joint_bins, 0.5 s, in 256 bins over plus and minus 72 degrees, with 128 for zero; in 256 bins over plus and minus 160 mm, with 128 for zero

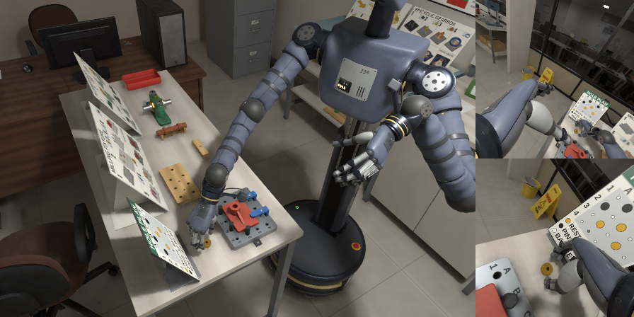R joints 52 8 -44 44 32 -48 10, 721 -107 39, -1 0 -100, 97 26 -1, 45, tips 15 17 124, 24 77 125, 6 77 125, -10 41 66, -21 40 59. L joints 43 42 -18 137 40 -90 102, 517 165 436, 46 -69 -56, -84 -55 -1, 96, tips 15 12 123, 21 -106 124, 4 -106 125, -13 -107 122, -28 -104 102. Torso joints 821. Camera 1145 386 995, -56 -48 -68, -68 74 3

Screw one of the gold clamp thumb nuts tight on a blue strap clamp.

128 127 128 126 128 130 127 120 128 128 128 128 128 128 128 128 128 128 128 128 128 128 128 128 128 128 128 128 128 128 255 128 128 128 128 128 128 128 128 128 128 128 128 128 128 128 128
